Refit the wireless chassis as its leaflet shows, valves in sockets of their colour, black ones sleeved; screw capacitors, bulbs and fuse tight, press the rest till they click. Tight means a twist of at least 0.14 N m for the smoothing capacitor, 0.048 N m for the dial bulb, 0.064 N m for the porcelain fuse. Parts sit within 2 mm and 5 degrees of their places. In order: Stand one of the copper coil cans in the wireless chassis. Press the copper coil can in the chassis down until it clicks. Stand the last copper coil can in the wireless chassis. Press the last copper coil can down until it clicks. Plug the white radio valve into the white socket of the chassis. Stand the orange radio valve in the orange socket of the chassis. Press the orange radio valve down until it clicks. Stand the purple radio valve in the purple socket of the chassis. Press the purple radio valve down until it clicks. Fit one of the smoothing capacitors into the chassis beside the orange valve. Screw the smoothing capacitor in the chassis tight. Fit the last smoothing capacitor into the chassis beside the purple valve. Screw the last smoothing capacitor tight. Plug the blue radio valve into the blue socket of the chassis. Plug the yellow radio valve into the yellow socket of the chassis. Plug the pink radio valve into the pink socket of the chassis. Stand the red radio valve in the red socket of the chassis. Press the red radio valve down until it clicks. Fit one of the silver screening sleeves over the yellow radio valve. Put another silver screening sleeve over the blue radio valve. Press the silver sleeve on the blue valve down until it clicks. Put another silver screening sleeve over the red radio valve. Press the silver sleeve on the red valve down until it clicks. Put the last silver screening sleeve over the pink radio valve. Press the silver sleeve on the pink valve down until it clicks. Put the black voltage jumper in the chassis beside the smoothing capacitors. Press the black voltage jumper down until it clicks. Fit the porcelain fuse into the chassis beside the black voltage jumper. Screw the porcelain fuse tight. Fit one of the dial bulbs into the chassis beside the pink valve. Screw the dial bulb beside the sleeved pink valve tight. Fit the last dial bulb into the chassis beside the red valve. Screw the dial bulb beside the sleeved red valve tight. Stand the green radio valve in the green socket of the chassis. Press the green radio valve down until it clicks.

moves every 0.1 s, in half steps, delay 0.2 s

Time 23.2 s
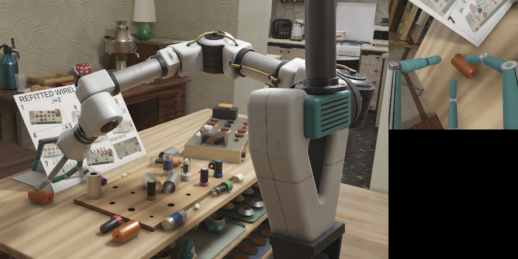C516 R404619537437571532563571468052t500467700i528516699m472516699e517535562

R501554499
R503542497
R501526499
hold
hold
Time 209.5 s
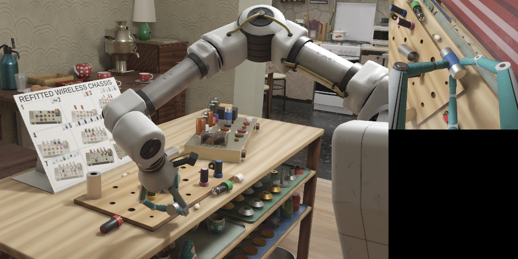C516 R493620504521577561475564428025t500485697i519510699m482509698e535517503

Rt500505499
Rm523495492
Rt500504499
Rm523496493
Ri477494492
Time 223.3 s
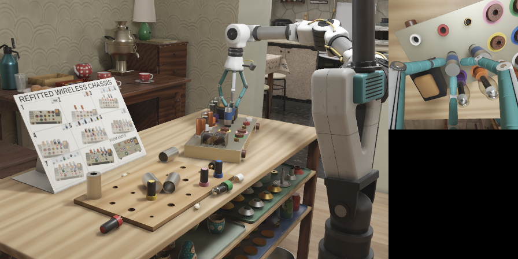C516 R542604713499600500412499453037t500475700i522512699m478513699e619528666

Rt500502501i499500501m501499501
Rt500507499i490494497m511494497
Rt500521493i473484488m528484488
Rt500534485i459476477m542476476
Rt500529488i464479481m537478480
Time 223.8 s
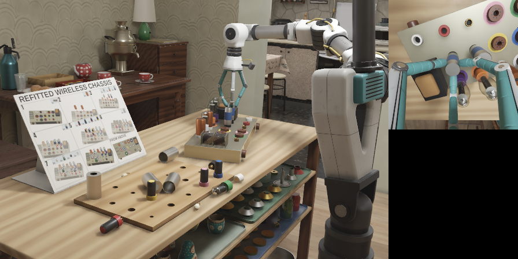C516 R542604713500600500412500453025t500480699i516509698m484510699e619528666

R501502496t500526490i466480483m534480483
R500502494500524500500t500525491i467480484m533480484
R500502494500566500500e497510500
R500502494500608500500t500524491i468480484
R501502496500632500500
R501502496500618500500m532480484
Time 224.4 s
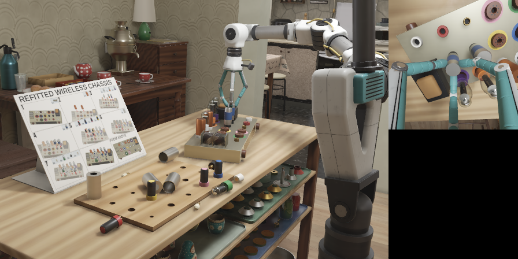C516 R542604714500600500404500470023t500481698i515509698m485509698e619528666

R500502494500578500500
hold
hold
hold
hold
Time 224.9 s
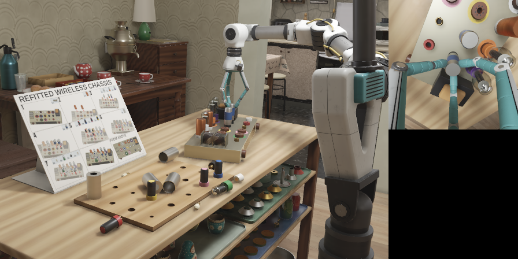C516 R542605714500600500405500530023t500481698i515509698m485510698e619528666

Rt500518494i475484489m525485489
Rt500506498i491495497m509495497
Rt500499500i501500500m499500500
Rt500499500i501501500m499500500
Rt500499500i502501500m499501500
R501502496t500498500i502501500m499501500
Rt500498500
hold
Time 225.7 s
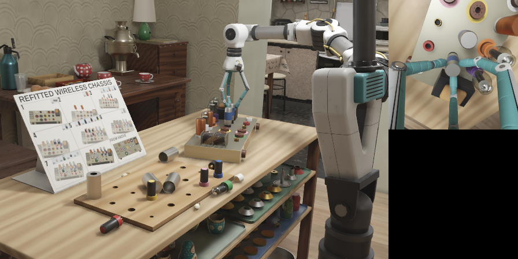C516 R542605713500600500405500531029t500479698i517511698m482511699e619528666

R500500497501494501500t500501500
R503500497503456503500
R503500497505412507500
R506500497505378507500
R504500498504364504500
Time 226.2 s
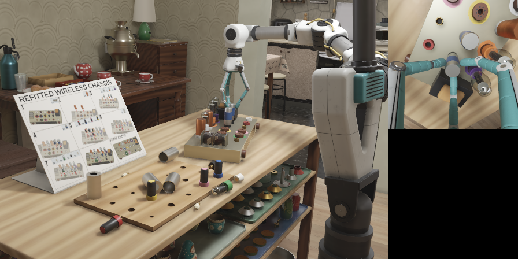C516 R542605713498600501401498512030t500478698i518511698m481512699e621528667

R501500496506358500500t500499500i502501500m498501500
R500500497507356498500
R501500496507356498500t500498501i503501501
R501500496507356498500t500498501m498500501
R501500496507356498500t500498501e496504502
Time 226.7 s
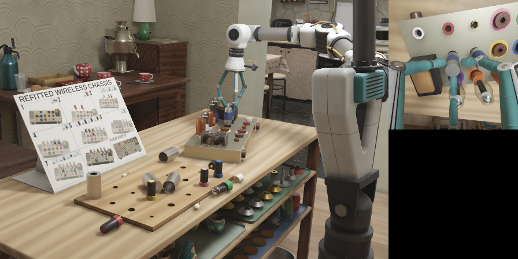C516 R542605713496600501434498425034t500477698i520512698m480513699e623531668

R500500497506356497500t500498500i501501500
R500500497506356497500t500498500m499500500
R500500497507356498500
R500502497507356498500t500499501
R503500497507356498500
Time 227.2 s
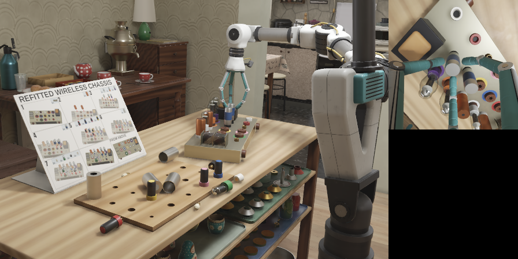C516 R542605713496600501528502404039t500474699i522513699m477513700e623532668

R501500496507356498500
R500500497507356498500e493504502
R500500497507356498500
R500500497506356497500
R501500496506356497500
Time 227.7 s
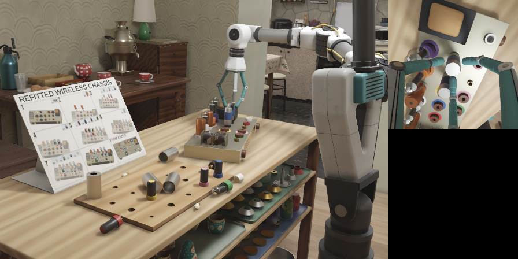C516 R542605714496600502593504463039t500473700i522513699m477513700e624534668

R500500497506356497500
R500500497506356500500
R501500496506358500500e496502502
R501500496506358500500
R501500496507356498500
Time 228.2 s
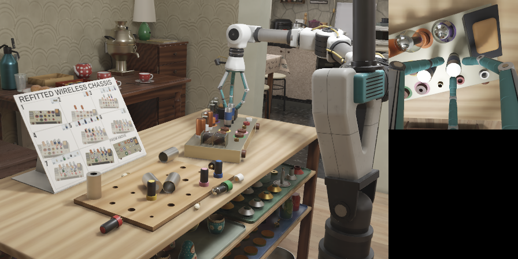C516 R542605713496600501575502566039t500473700i522513699m477513700e624535668

R500500497507356498500
R500500497507356498500
R500500497506356497500
R500500497506364497500t500504500i499499501m503499500
R503500497504400498500t500506500i497498501m505498500
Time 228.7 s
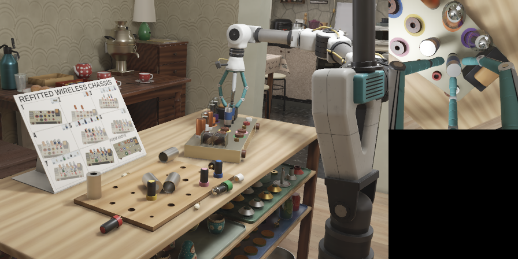C516 R542605713495600501495498600039t500473700i522513699m477513700e624536669

R501500496t500506500i496497500
Rt500501500i499499500m501500500
Rt500509498i489494497m510494497
Rt500516494i480488492m520488492
R500500497500506500500t500520493i475486490m525485490
